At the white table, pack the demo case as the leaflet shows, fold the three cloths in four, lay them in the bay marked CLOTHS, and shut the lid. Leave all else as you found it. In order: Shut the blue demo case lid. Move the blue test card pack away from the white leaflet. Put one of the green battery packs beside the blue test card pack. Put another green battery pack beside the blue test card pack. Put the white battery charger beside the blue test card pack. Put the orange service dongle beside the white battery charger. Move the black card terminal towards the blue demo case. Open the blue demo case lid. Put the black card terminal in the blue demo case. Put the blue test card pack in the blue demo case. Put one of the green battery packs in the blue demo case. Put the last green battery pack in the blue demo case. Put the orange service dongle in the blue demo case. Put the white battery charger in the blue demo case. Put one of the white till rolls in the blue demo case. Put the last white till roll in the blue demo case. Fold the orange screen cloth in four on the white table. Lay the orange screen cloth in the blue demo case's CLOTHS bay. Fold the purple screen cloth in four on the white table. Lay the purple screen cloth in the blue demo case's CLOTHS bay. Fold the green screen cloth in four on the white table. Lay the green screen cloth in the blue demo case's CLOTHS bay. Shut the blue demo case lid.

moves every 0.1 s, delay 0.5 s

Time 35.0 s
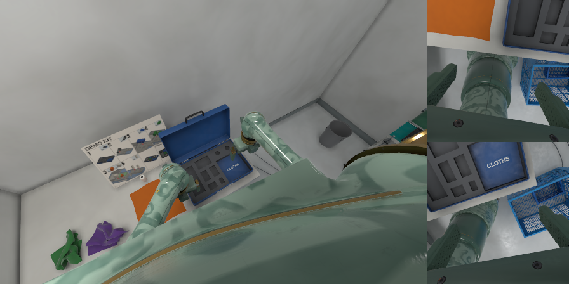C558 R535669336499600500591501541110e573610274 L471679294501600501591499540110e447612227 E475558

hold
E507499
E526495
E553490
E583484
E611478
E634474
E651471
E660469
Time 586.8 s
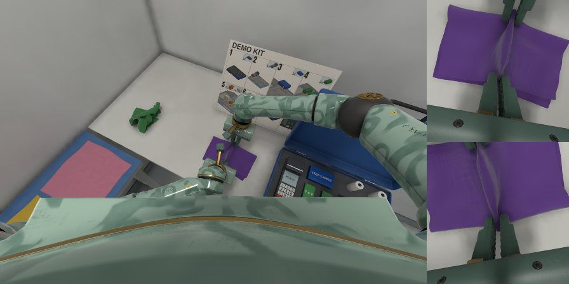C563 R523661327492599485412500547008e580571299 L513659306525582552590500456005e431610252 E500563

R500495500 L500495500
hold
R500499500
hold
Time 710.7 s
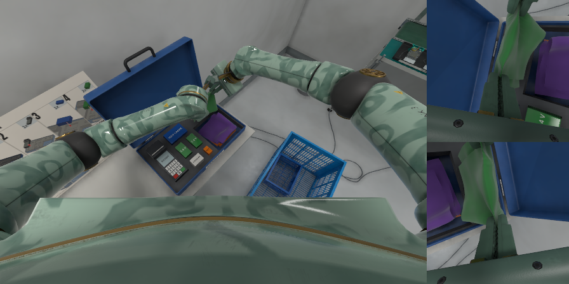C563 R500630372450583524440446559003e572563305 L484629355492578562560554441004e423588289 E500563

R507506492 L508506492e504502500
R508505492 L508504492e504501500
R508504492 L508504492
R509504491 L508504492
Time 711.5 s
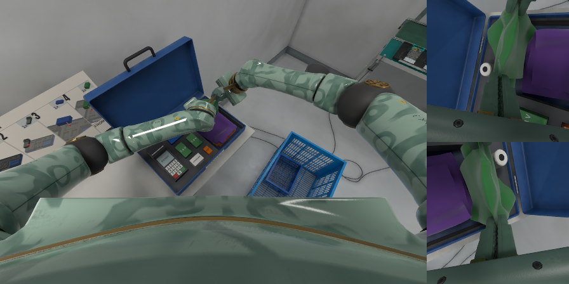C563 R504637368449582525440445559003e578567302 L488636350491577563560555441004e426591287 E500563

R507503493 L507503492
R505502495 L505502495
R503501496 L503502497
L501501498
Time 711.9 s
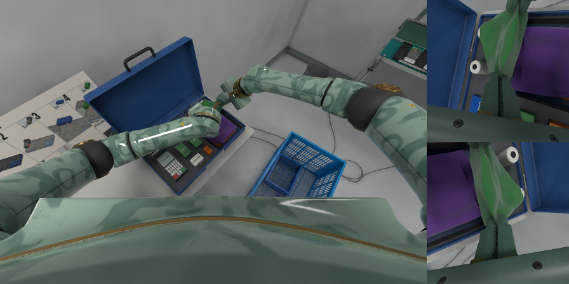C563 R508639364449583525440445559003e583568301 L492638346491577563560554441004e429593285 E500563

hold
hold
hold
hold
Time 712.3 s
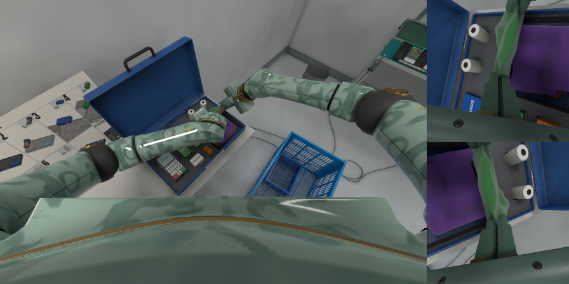C563 R511640361449583525440445558003e586568299 L495639344491577563560555441004e432595284 E500563

R501501499 L501500498
R503502497 L503501497
R505503495501500501500 L505503496501500501500
R506505494e508500497 L506505494502500502500
R507506493501500501500 L507506493
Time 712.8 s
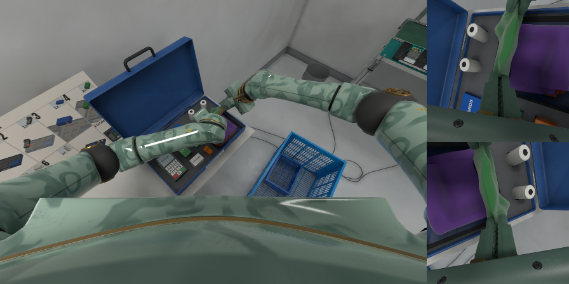C563 R512641361449583525440445559003e587568299 L496640343491577563560554441004e432595284 E500563

R507506493502500501500 L507507493501500501500
R507507493502500502500 L507507493501500502500
R507508494 L507508493502500502500
R506509494501500501500 L507509493
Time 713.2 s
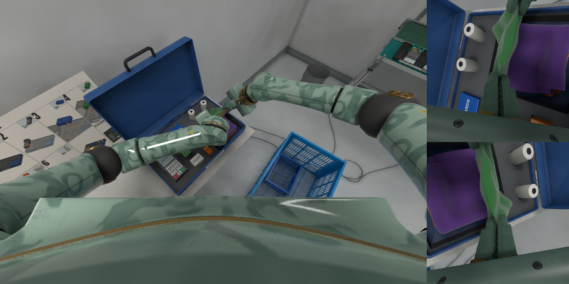C563 R513642359449582526440445558003e588569298 L497641342491577564560555442003e433595283 E500563

R506509494502500502500 L506509494501500501500
R506509494 L505510495501500502500
R506510495501500501500 L505510494
R505510495501500501500 L505510495501501501500
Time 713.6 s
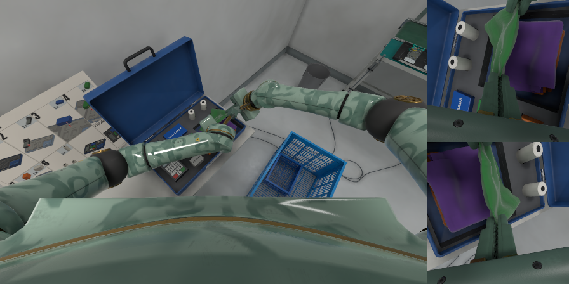C563 R517645356447580528442442557003e592570295 L500644339489575565558558443003e437597282 E500563

R504510495 L504510495e506499500
R504509496 L504508496501500501500
R504508497 L504508497
R503507497 L503508496
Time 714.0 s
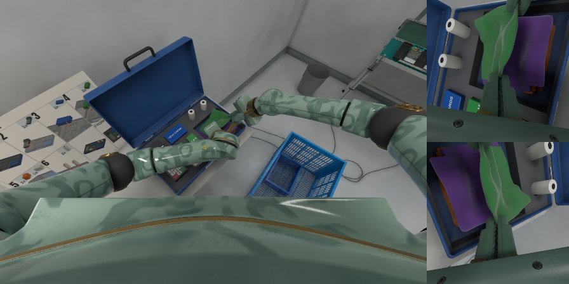C563 R519649354446579529443440556003e595572292 L503649336487574566557560444003e440598280 E500563

R502505498501500500500 L501505497
R501503499 L500503499
R501502499 L501502499
hold
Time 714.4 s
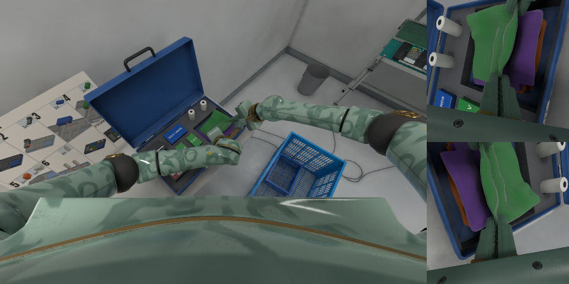C563 R521654352445578530443439555003e595575290 L505653334487573567556562445003e443599279 E500563

hold
hold
R500499499500500500511 L500499499500500500511
R501499499500500500518 L500498499500500500518
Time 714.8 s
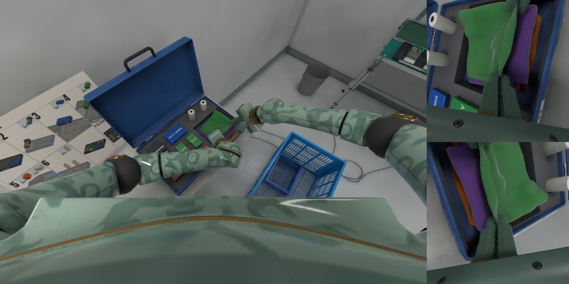C563 R522656351445578530443439555003e595576289 L506656334487573567556562445003e444599278 E500563

R501498499
R500497499 L500497499
R502495499 L501495497
R504493498 L501494495
R506491496 L501492493
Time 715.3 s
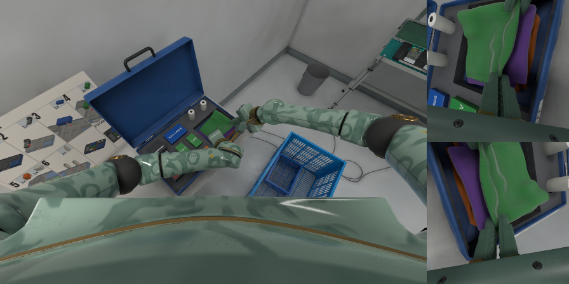C563 R522656351445578530443439555006e595576289 L506656333487573567556561445003e445599278 E500563

R507489495 L502490491
R508487495499500500500 L502488489500500499500
R509484495498500499503 L502486488499500498503
R511480494498500498500 L502482485498500498500
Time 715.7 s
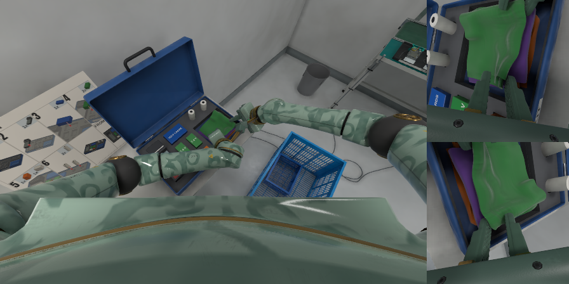C563 R522656351445578530444439555021e596576289 L506655333487573567556561445021e444599278 E500563

R512479494498500497500 L502479484497500498500e497504493
R508486496498500498500 L502486490e499502497
hold
R499499500
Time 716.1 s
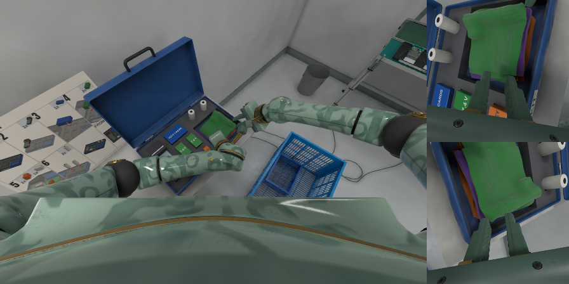C563 R526651349445578530444439556021e601573288 L507650329488573567557561444021e443601276 E500563

hold
hold
hold
hold
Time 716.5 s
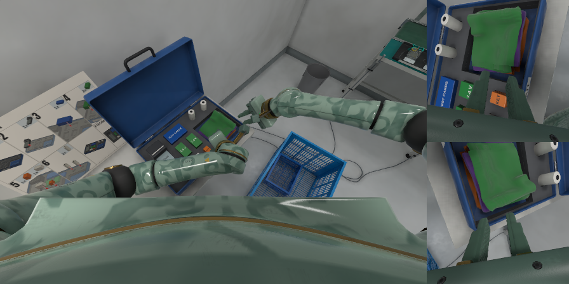C563 R530643347448581528442442557024e607567287 L507643323490576565558557442024e442602273 E500563

R502499499499502499500 L496498498498501499500
R503497499498504498500 L492496495496502498500
R504495498497508496500 L486495492493504498500
R506493498496512495503 L481493489490505497503
R508492498495514495500 L478491487488506496500
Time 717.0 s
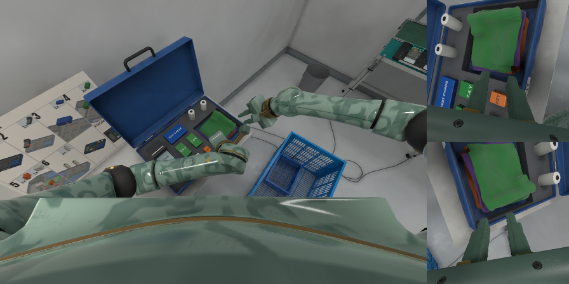C563 R530643347448581527442443558024e607567287 L508643323490575565558557442024e442602273 E500563

R509491497495514494500 L476491486487507496504e468496498
R509491497495515494500 L475491485487507496500e468494499
R509492497495515494503 L475491486487507497500
R510493497495515494500 L472493486487509498500
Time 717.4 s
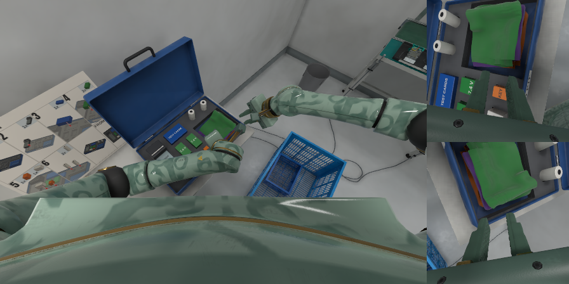C563 R531642346452583528444446563024e607566287 L504641321494580560557552437024e437603272 E500563

R511495497495515495500e498492505 L468494486488510499500
R512497498496515495500 L464496485489512500500
R513498498496515495500 L461498485490513500500
R513498498496515496500 L460499485490513500500
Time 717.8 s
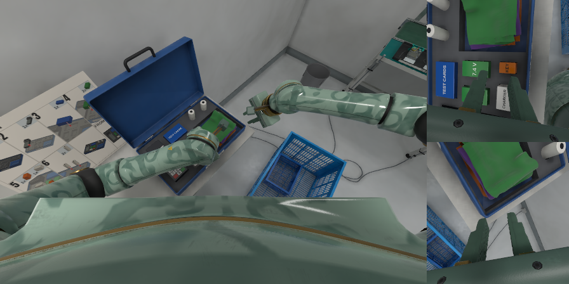C563 R535638345466589531455456578027e608563288 L494637315504590544552535423030e423601271 E500563

R513498498497515496503 L460499485490514501500
R514498498497515495500 L461498486491514501500
R512498497497513495500 L464498487492512501500
R509499498498510497500 L473499490493509501500
